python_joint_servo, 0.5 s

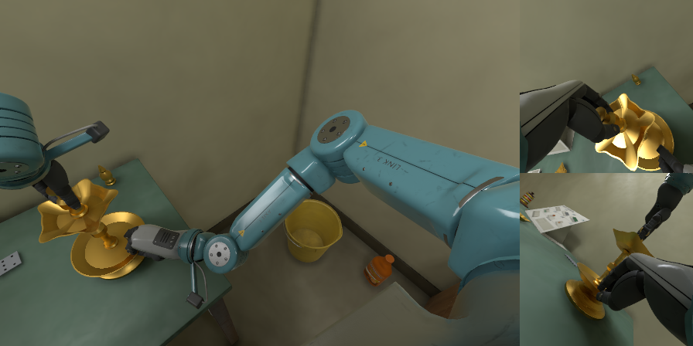R joints 76 16 -122 98 -44 -50 123, 465 93 61, 45 50 -74, 50 55 67, 0, tips 15 37 123, 21 50 125, 4 51 124. L joints 125 24 -123 111 71 -77 118, 519 145 222, 0 0 -100, -87 -49 0, 22, tips 15 -25 124, 20 -63 126, 4 -61 125. Torso joints 299. Base. Head -28 49. Camera 141 -36 571, 58 -31 -75, -46 -89 0
right.servo_j([1.331, 0.282, -2.135, 1.708, -0.772, -0.866, 2.154])
right.gripper.move(0.000)
right.move_thumb(0.015, 0.037, 0.123)
right.move_index(0.021, 0.050, 0.125)
right.move_middle(0.004, 0.051, 0.124)
left.servo_j([2.183, 0.424, -2.150, 1.934, 1.244, -1.339, 2.052])
left.gripper.move(0.022)
left.move_thumb(0.015, -0.025, 0.124)
left.move_index(0.020, -0.063, 0.126)
left.move_middle(0.004, -0.061, 0.125)
torso.move(0.299)
base.move(0.000, 0.000, 0.000)
head.move(-0.483, 0.851)

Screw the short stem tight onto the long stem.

right.servo_j([1.329, 0.280, -2.136, 1.703, -0.771, -0.864, 2.155])
right.move_thumb(0.018, 0.063, 0.111)
right.move_index(0.019, 0.035, 0.117)
right.move_middle(0.005, 0.042, 0.119)
left.servo_j([2.222, 0.710, -2.237, 1.994, 1.232, -0.690, 1.006])
left.gripper.move(0.007)
left.move_thumb(0.018, -0.053, 0.115)
left.move_index(0.020, -0.042, 0.117)
left.move_middle(0.004, -0.053, 0.121)
torso.move(0.300)
